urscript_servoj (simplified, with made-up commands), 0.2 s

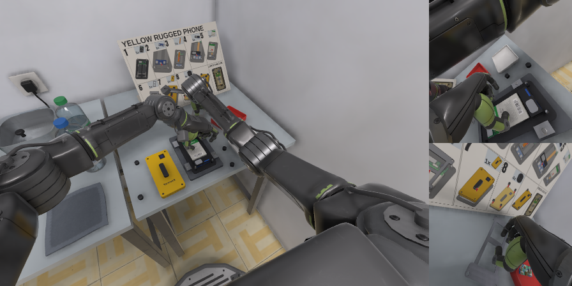R joints 55 7 -27 53 0 -76 44, 693 -214 14, 0 -2 -100, 89 -46 1, 13, tips 17 28 107, 18 67 107, 6 44 74, -10 40 66, -21 39 59. L joints 78 -2 -91 58 99 -50 -31, 508 -161 30, -1 0 -100, -10 99 0, 37, tips 15 -11 113, 15 -83 114, 7 -44 74, -10 -40 66, -21 -40 59. Torso joints 361. Base. Head -23 49. Camera 96 -32 536, 60 -26 -76, -39 -92 0
right: servoj([0.9663, 0.1250, -0.4692, 0.9222, -0.0032, -1.3218, 0.7750])
right: rq_move(221)
right: set_thumb([0.017, 0.028, 0.107])
right: set_index([0.018, 0.067, 0.107])
right: set_middle([0.006, 0.044, 0.074])
right: set_ring([-0.010, 0.040, 0.066])
right: set_little([-0.021, 0.039, 0.059])
left: servoj([1.3686, -0.0319, -1.5926, 1.0108, 1.7331, -0.8735, -0.5491])
left: rq_move(156)
left: set_thumb([0.015, -0.011, 0.113])
left: set_index([0.015, -0.083, 0.114])
left: set_middle([0.007, -0.044, 0.074])
left: set_ring([-0.010, -0.040, 0.066])
left: set_little([-0.021, -0.040, 0.059])
set_torso([0.361])
set_base([0.000, 0.000, 0.0000])
set_head([-0.4034, 0.8541])

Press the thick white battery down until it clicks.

right: servoj([0.9678, 0.1243, -0.4689, 0.9175, -0.0026, -1.3191, 0.7745])
right: set_thumb([0.017, 0.028, 0.106])
right: set_ring([-0.010, 0.040, 0.065])
left: servoj([1.3541, -0.0374, -1.5929, 0.9971, 1.7291, -0.8666, -0.5618])
left: rq_move(155)
left: set_middle([0.007, -0.044, 0.073])
left: set_little([-0.021, -0.039, 0.059])
set_base([0.000, 0.000, 0.0002])
